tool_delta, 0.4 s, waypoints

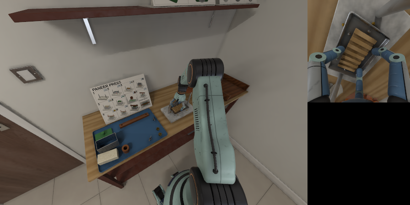R 210 660 606, 0 100 -1, -51 1 86, 74, tips 0 -47 147, 35 24 146, -38 25 145. Base. Camera 712, 0 71 70, 100 0 0

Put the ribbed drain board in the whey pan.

R500500500499500501512t500501500i509506500m493504500 B500500500
